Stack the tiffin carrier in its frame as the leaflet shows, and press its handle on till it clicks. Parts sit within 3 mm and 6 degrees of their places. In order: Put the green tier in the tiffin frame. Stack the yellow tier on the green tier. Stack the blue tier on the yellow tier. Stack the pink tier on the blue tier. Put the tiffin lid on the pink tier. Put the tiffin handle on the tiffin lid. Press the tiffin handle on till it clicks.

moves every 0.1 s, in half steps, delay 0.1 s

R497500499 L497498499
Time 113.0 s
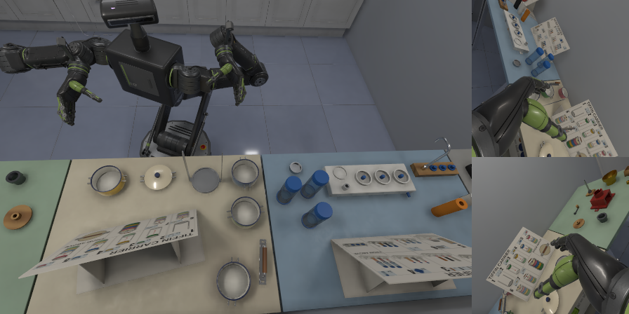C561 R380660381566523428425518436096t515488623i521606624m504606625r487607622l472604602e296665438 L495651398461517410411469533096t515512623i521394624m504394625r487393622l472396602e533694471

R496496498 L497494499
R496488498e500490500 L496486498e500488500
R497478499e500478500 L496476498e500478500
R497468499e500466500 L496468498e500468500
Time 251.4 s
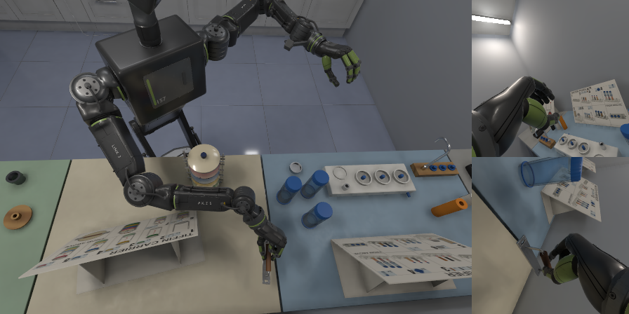C561 R537696274498571429600500497004t515532624i516558626m507545563r490543556l478542551e438667314 L590631396542561433453578542029t515476624i521431625m504432625r488430622l472429609e530630509

R475432524500472500500
R465424537502466499500
R458430548503464501500
R453436555501464502500
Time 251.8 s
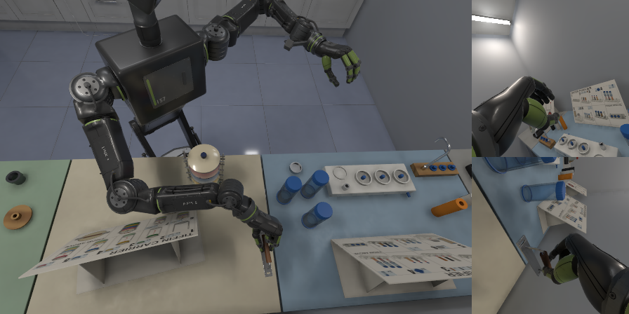C561 R532683280513571430598500519004t515532624i516558626m507545563r490543556l478542551e430664308 L589631396542561433453578542029t515476624i521431625m504432625r488430622l472429609e530630509

R452442557501462502500e443476471
R450446561503462501500
R447448564503464501500
R443452566503464501500
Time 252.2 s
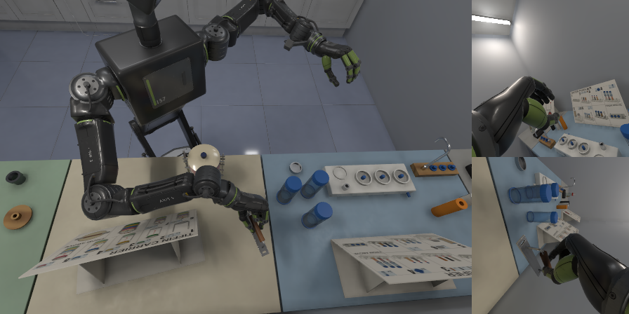C561 R522671293531571437589501545004t515532624i516558626m507545563r490543556l478542551e417660302 L590631396542561433453578542029t515476624i521431625m504432625r488430622l472429609e530630509

R445456568501462502500
R445458568501462502500
R443458569501462502500
R443460569503462501500
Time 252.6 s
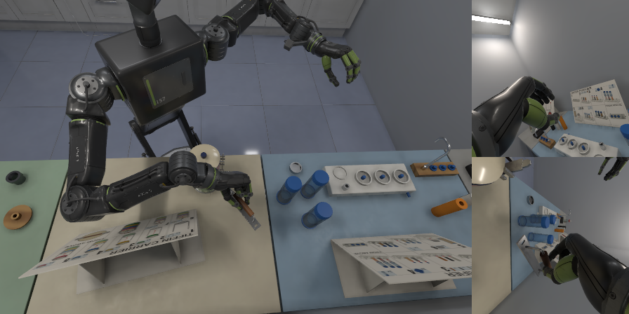C561 R511662308547571447574502567004t515532624i516558626m507545563r490543556l478542551e407657299 L589631396542561433453578542029t515476624i521431625m504432625r488430622l472429609e530630509

R443464569503464501500
R443464569501464502500
R446466569501462502500
R444468570501462502500
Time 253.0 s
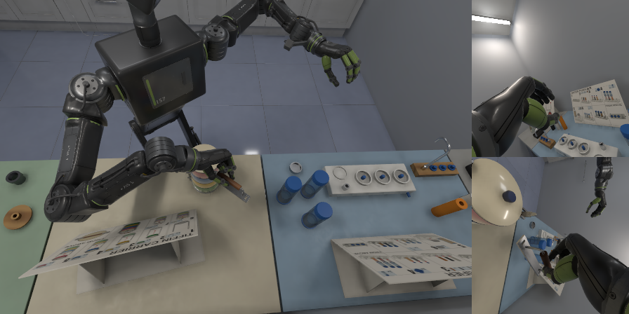C561 R500655323559571461553502585004t515532624i516558626m507545563r490543556l478542551e399654298 L589631396542561433453578542029t515476624i521431625m504432625r488430622l472429609e530630509

R443470569503462501500
R443472569503462501500
R442478571501462502500
R446492569500466500500
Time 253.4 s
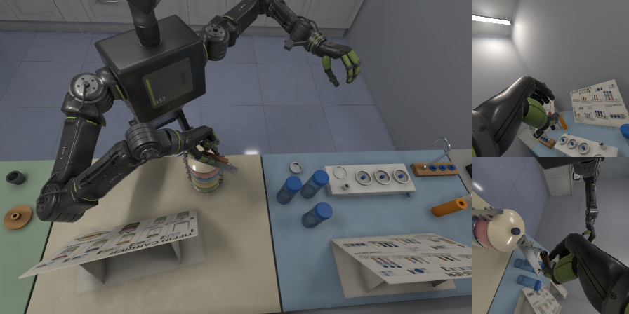C561 R488649339567571479528502596004t515532624i516558626m507545563r490543556l478542551e395653298 L590631396542561433453578542029t515476624i521431625m504432625r488430622l472429609e530630508

R450504561500468500500
R465516541501474502500e487510502
R482520520501482502500e492512503
R492514506
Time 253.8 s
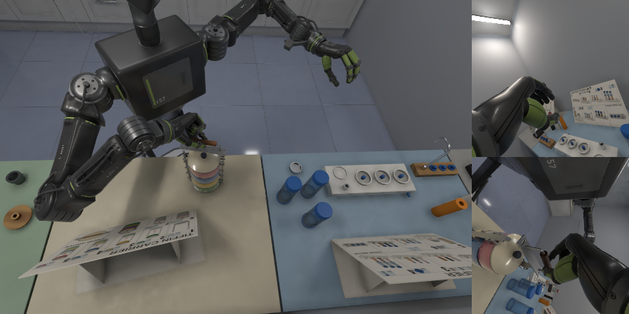C561 R480652350570572493507503600004t516532624i516558626m507545563r490543556l478542551e393654298 L589631396542561433453578542029t515476624i521431625m504432625r488430622l472429609e530630508

hold
hold
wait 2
R494502499501498497500
R494506499501496497500
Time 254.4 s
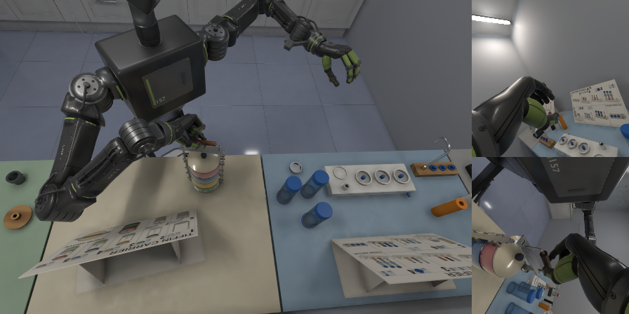C561 R480653350569572494505503600004t515532624i516558626m507545563r490543556l478542551e392655299 L590631396542561433453578542029t515476624i521431625m504432625r488430622l472429609e530630508

R494510499501496497500
R494512499
R494510499
R496506501
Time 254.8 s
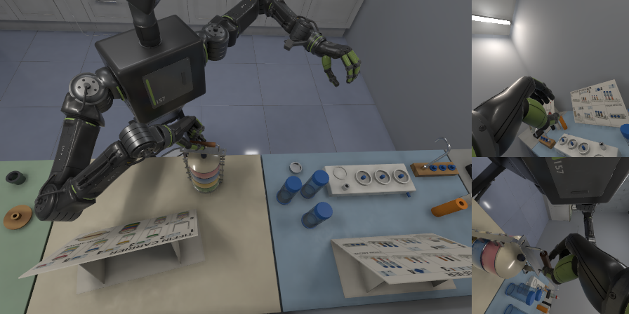C561 R479655350571570496503502600004t515532624i516558626m507545563r490543556l478542551e391658300 L590631396542561433453578542029t515476624i521431625m504432625r488430622l472429609e530630508

hold
hold
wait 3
R497500499
R497502499499498498500
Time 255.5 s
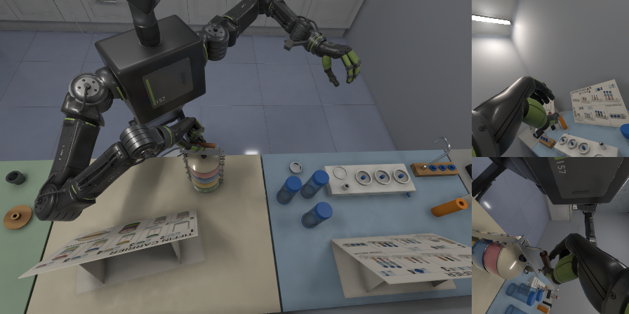C561 R479656350571570496503502600004t515532624i516558626m507545563r490543556l478542551e390658300 L590631396542561433453578542029t515476624i521431625m504432625r488430622l472429609e530630508

R497504499
R496506501
R496506501
R497504499
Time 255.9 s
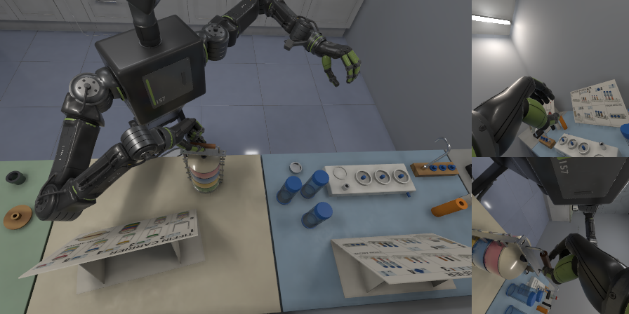C561 R479657350571570497502503600004t515532624i516558626m507545563r490543556l478542551e390659300 L590631396542561433453578542029t515476624i521431625m504432625r488430622l472429609e530630508

hold
hold
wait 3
R496500501
R496502501
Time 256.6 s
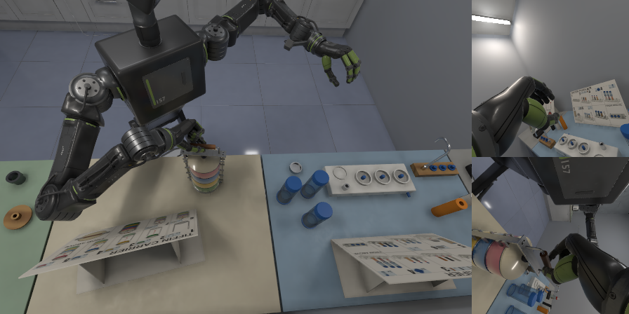C561 R480658350571570496502503600004t515532624i516558626m507545563r490543556l478542551e389659300 L590631396542561433453578542029t515476624i521431625m504432625r488430622l472429609e530630508

R496506501500502500500
R496506501
R496506501
R497504499
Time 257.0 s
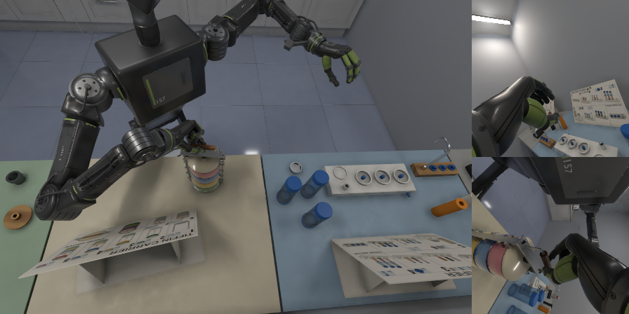C561 R479659350571570496503503600004t515532624i516558626m507545563r490543556l478542551e389660300 L590631396542561433453578542029t515476624i521431625m504432625r488430622l472429609e530630508

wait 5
Rt501509498i501491497
Rt501500500i500499500
Rt500498500i500502500
Rt500496500i500504500
Rt500490500i499513499m500500502r500499502l500499501
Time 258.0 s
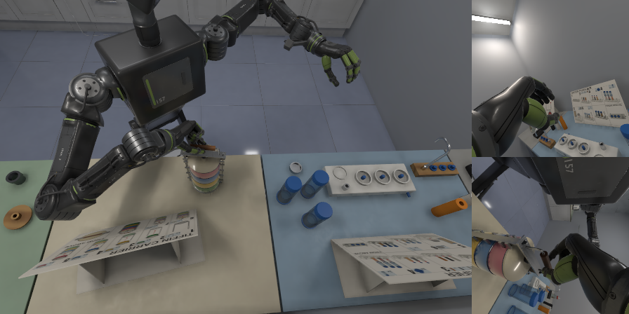C561 R479660350571570496503503600007t515530624i516559626m507545563r490543556l478542551e388660301 L589631396542561433453578542029t515476624i521431625m504432625r488430622l472429609e530630508

Rt500483500i499520499m500497504r500497503l501497503
Rt500489500i500515500m500500505r500499505l500499504
Rt500495500i500507500m500500506r500499504l500499503
Rm500500506l501499506
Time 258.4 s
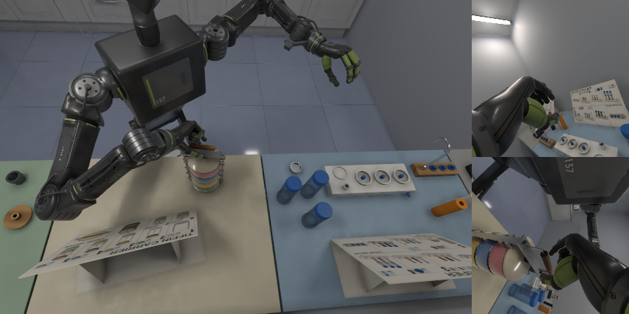C561 R479660350571570496503503600030t515516624i515578625m507544567r490541560l478540554e388660301 L590631396542561433453578542029t515476624i521431625m504432625r488430622l472429609e530630509

Ri500499500m500500506r500500502
R496492501r500500502
R496482501r500500502
R497468499r500500502l500500501
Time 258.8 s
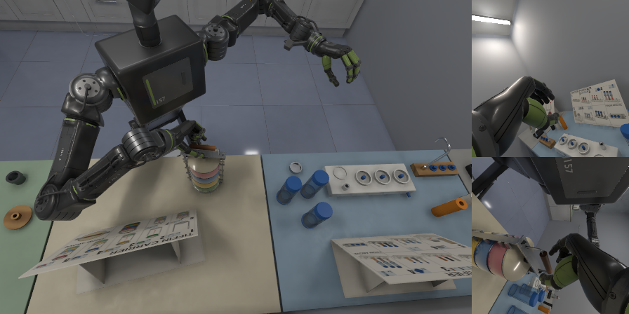C561 R479659350571570496503503600030t515516625i515577625m507544574r490541563l479539559e389660301 L590631396542561433453578542029t515476624i521431625m504432625r488430622l472429609e530630508

R497456499r500500502
R498454501r500500502
R498462501
R497476499
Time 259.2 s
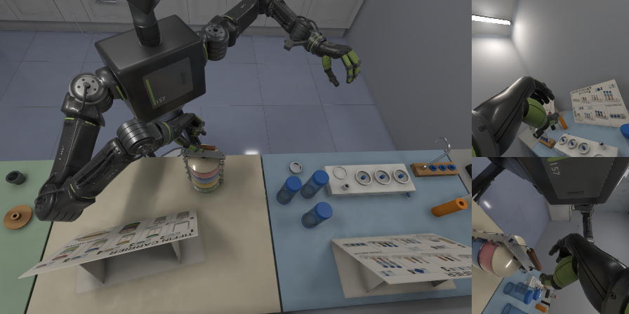C561 R479651350571570496503503600030t515516625i515577625m507544574r490541565l479539560e392656299 L590631396542561433453578542029t515476624i521431625m504432625r488430622l472429609e530630508

hold
hold
R497498499
hold
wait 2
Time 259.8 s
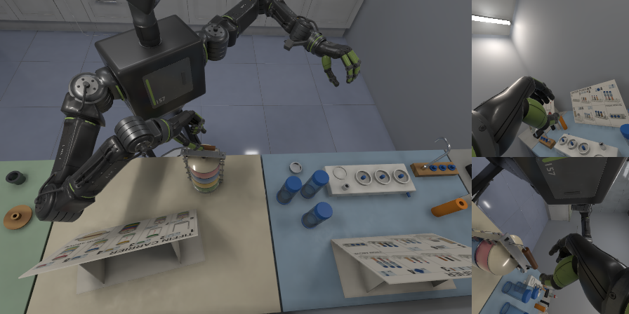C561 R479649350571570496503503600030t515516625i515577625m507544574r490541566l479539560e393654298 L589631396542561433453578542029t515476624i521431625m504432625r488430622l472429609e530630508

Rt504502500i500504500m499500501
Rt529517498i501522498m499499515r500499507l500500501
Rt549539486i505541490m497529546r498507532l500500513
Rt547558468i507550480m498581544r494547553l492522540
Rt519565456i508540478m499601513r491591532l482564537
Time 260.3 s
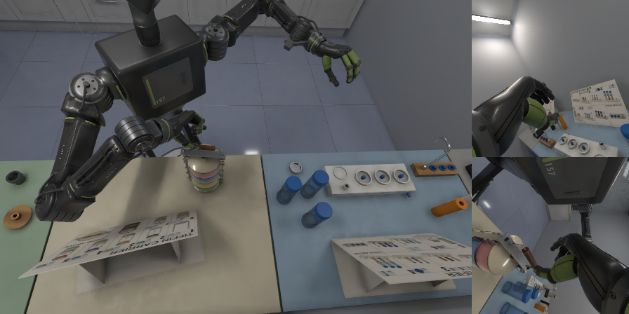C561 R479649350571570496503503600026t545532623i516599623m505546596r491539578l479538564e393654298 L590631396542561433453578542029t515476624i521431625m504432625r488430622l472429609e530630508

Rt489553462i507521486m501574485r494589501l478580509
Rt484531477i505509492r499554482l486558487
Rt490511492i503506494m500510491r501518487l499521487
Rt496502499i501505495m500507493r501508492l502508493
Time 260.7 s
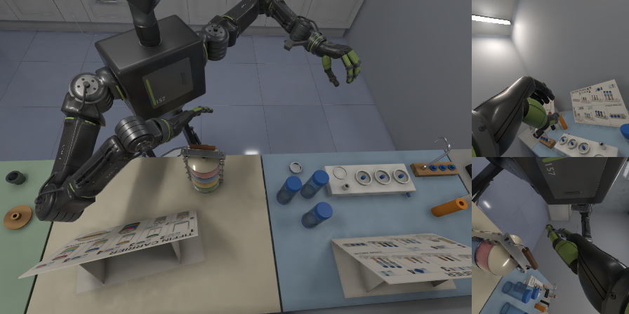C561 R479649350571570496503503600026t560601575i526639602m504646609r482636606l458615593e393654298 L590631396542561433453578542029t515476624i521431625m504432625r488430622l472429609e530630508

R496498498504500502500t498500501r500506494
R495498496508500504500r500504496
R493502490511500509500i500501498l500501498
R490512485519502516500l500501498
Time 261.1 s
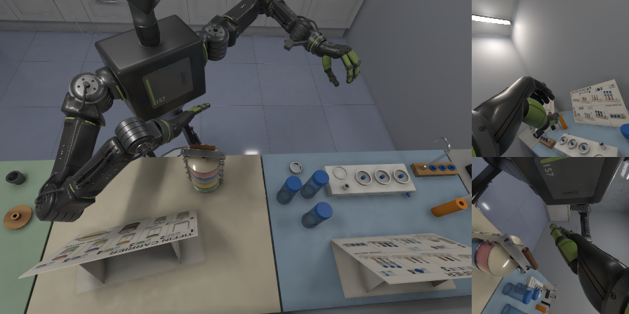C561 R479649350570571498503500600030t556604574i527644597m504653602r482645598l460623585e393655299 L590631396542561433453578542029t515476624i521431625m504432625r488430622l472429609e530630509

R490522482525502522500
R490526482527500525500i500501498l500502498
R490526482527500525500
R491526484527502528500
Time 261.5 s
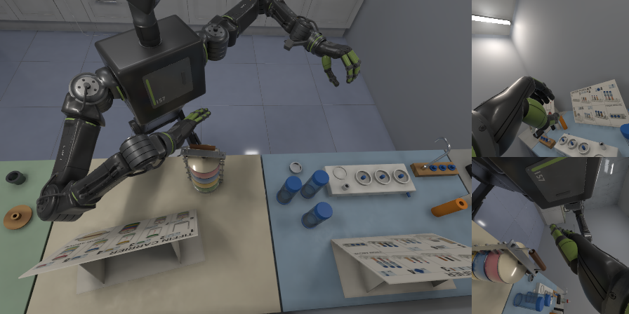C561 R477653347559580510505484599029t556604574i527642599m504653602r483645598l460622586e392658300 L589631396542561433453578542029t515476624i521431625m504432625r488430622l472429609e530630508

R491528484525502529500l500501498e499508503
R491528484523500530500e503504501
R491528484520500530500
R493530486519502531500l500501499
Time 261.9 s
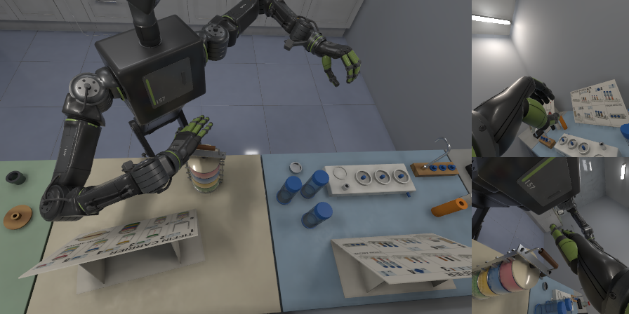C561 R476660344541588526511467594029t556604574i527641600m504653602r483645598l460623586e392660300 L590631396542561433453578542029t515476624i521431625m504432625r488430622l472429609e530630508

R494530487517502532500
R494528487517500532500
R494524492514500527500l499501498
R497516495508502519500
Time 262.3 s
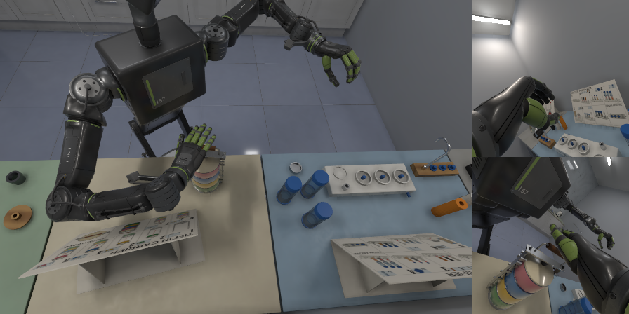C561 R474666341520590538520458589029t556604574i527641600m504653602r483645598l460623585e395662301 L590631396542561433453578542029t515476624i521431625m504432625r488430622l472429609e530631508

R496508498504502509500
Rl500501499
hold
R498498501l500502498
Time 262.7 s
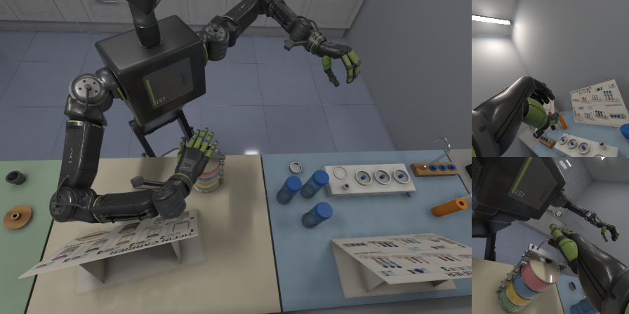C561 R474669341512590542524456586029t556604574i527641600m504653602r483645598l460622587e396663301 L590631396542561433453578542029t515476624i521431625m504432625r488430622l472429609e530630509

Rl500502498
hold
hold
R496506501
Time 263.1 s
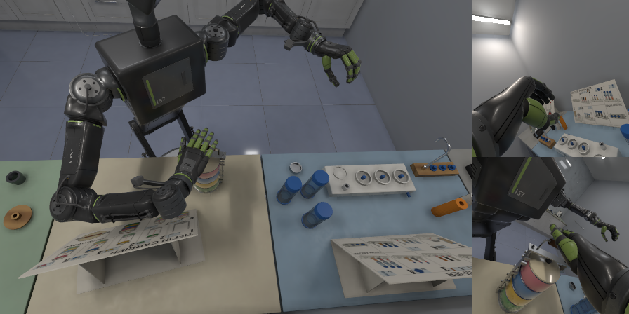C561 R474669341512590542524456586029t556604574i527641600m504653602r483645598l460624584e396663301 L590631396542561433453578542029t515476624i521431625m504432625r488430622l472429609e530631508

R496516501l500499501
R496524501
R497526499l500499501
R497522499
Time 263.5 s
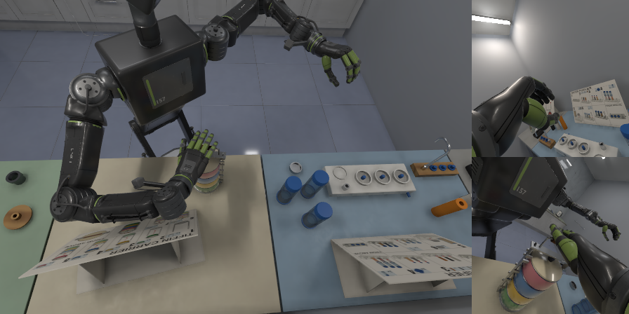C561 R474672341512590542524456586029t556604574i527641600m504653602r483645598l460623585e396665301 L590631396542561433453578542029t515476624i521431625m504432625r488430622l472429609e530631509

R497516499
R496518501i500502497
R496522501
R496526501i500500499
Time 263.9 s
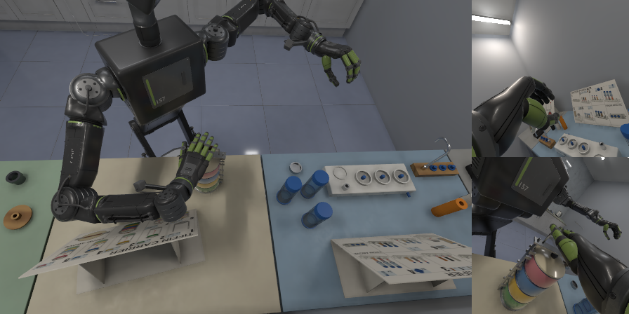C561 R474675341513589543524455586030t556604574i526644597m504653602r483645598l460625582e395666302 L589631396542561433453578542029t515476624i521431625m504432625r488430622l472429609e530630508

R496530501i501497503l500496505
R496534501i501496503l500495506
R496536501495498506500i501496504l500494507
R494540499i501495504
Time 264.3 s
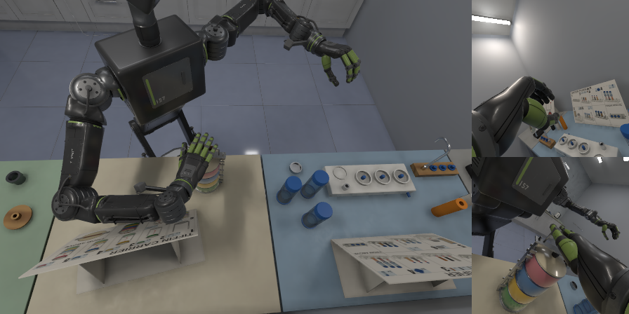C561 R474676341514588545524453585032t556604574i526647593m504653602r483645597l460627580e394668303 L589631396542561433453578542029t515476624i521431625m504432625r488430622l472429609e530630508

R494540499l501492509
R494538499490500507500t499500500i502494505r500499502l501491511
Ri502495504r500497505l502489514
Rt498500502i502497502m500499502r500495507l502488515
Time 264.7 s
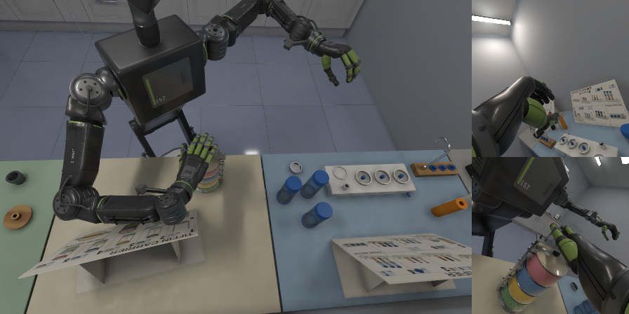C561 R474678341515588546522452585030t557604573i526643595m504655599r482649592l459628577e394669303 L589631396542561433453578542029t515476624i521431625m504432625r488430622l472429609e530631508

Ri502499501l502487515
Ri502499502m501497504r501492511
Rt498500502i501500500r501491511l502487515
Rt497500502i500499502m501496505r502491511l503485516
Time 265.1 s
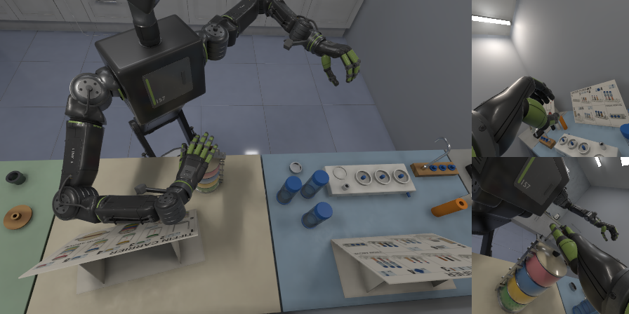C561 R474677341516587546522451585030t557604573i528641597m504656598r481650591l459628579e394669303 L589631396542561433453578542029t515476624i521431625m504432625r488430622l472429609e530631508

Rt497500502m501496505r502490512l503484517
R493534497t498500502i499499503r502490512
R493524497t497500501i499501500m502497503r502489511l503484516e504488495
R492510496t498500501i499500501r502489511
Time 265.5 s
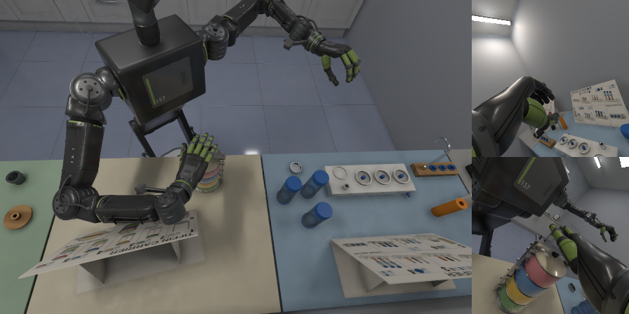C561 R475677341517587546521451585029t557603575i528641598m504653603r481648594l459625582e394669303 L589631397542561433453578542029t515476624i521431625m504432625r488430622l472429609e530631508

R493480493t497501500i499502499m501500500r503488511l504484515
R492450488t499501499i500502499m499502498r502493505
R492424481t502500499m499502497r501499499
R490410475t502500499i500500499r499507493l502493504
